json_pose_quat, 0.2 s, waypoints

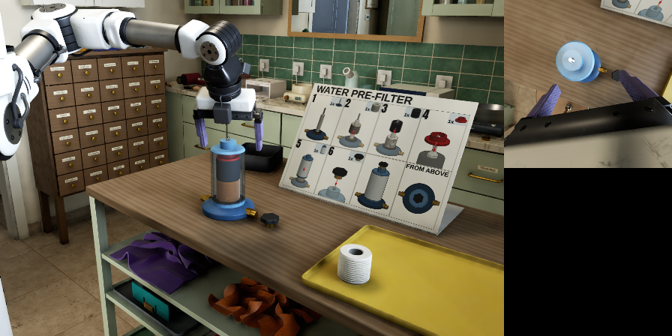R 661 -187 1061, 36 9 -93, 26 -97 0, 110. Camera -143 -632 1314, 85 42 -32, 44 -90 1
{"arm": {"position": [0.661, -0.187, 1.061], "rotation": [0.023, -0.974, -0.127, -0.189], "gripper": 0.110}}

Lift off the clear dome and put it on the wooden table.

{"arm": {"position": [0.686, -0.156, 1.077], "rotation": [0.015, -0.965, -0.050, -0.258]}}
